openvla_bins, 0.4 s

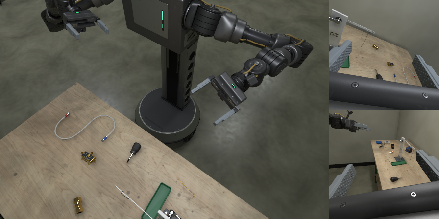R -275 -292 803, 64 67 -38, -73 37 -58, 110. L 129 -10 667, -81 54 -21, -58 -80 16, 110. Camera 868, -1 -56 -83

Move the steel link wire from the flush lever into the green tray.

128 128 128 128 128 128 255 71 194 132 139 148 112 176
